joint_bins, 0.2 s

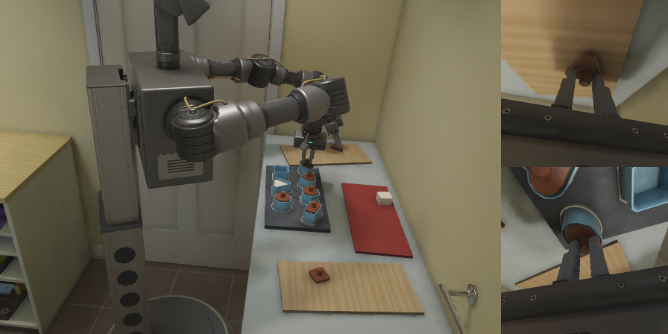R joints 98 -6 -111 77 -55 6 113, 554 91 935, 12 25 -96, -89 45 0, 14. L joints 86 16 -110 34 -47 15 93, 788 266 894, 40 -18 -90, 43 91 0, 24. Torso joints 754. Base. Camera -113 -1131 1647, 30 82 -48, 95 -32 5

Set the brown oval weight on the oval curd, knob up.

128 128 128 128 128 128 128 68 128 128 128 127 128 129 127 29 128 128 128 128
